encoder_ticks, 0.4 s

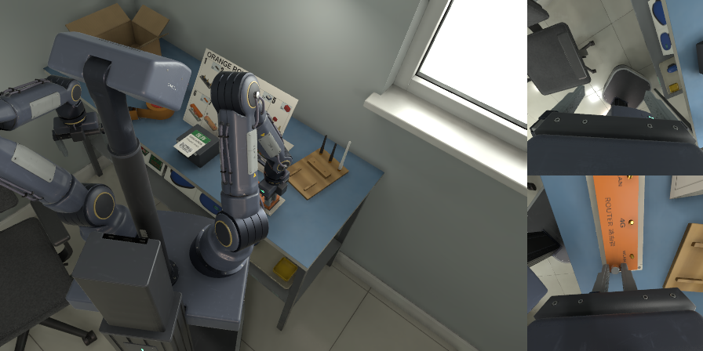R joints -41 41 -68 135 44 27 65, 301 -274 46, 0 0 -100, 83 -56 0, 21. L joints -8 -11 -14 125 -25 65 29, 279 299 213, 0 0 -100, 41 -91 0, 110. Torso joints 486. Base. Camera -443 -239 1119, 62 0 -79, 11 -99 8
1580,2512,1271,3581,2547,2355,2793,21,1958,1921,1893,3475,1764,2793,2377,110,486,0,0,2048

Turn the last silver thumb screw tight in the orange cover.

1659,2419,1390,3581,2300,2291,2397,21,1958,1921,1893,3475,1763,2793,2377,110,486,0,0,2048
